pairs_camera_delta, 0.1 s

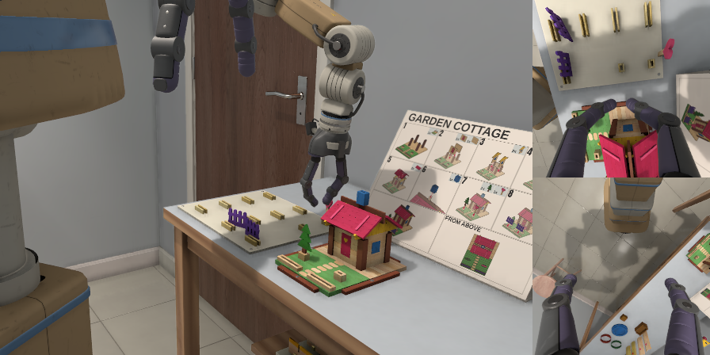R -43 -91 428, -3 96 27, 34 -25 91, 126, tips 0 -74 146, 0 74 147. L 110 43 1057, -13 92 38, 87 -8 49, 13, tips 0 15 146, 0 -14 146. Base. Camera 417, 3 -96 -28

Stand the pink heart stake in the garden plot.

R: position x=+0 y=+0 z=+0 | L: position x=+18 y=-8 z=+49 rotation rx=+4.7 ry=+2.2 rz=+1.7 grip=+1 thumb thumb_x=+0 thumb_y=+0 thumb_z=+0 index index_x=+0 index_y=+0 index_z=+0 | base forward=+0 left=+0 turn_left=+0.0
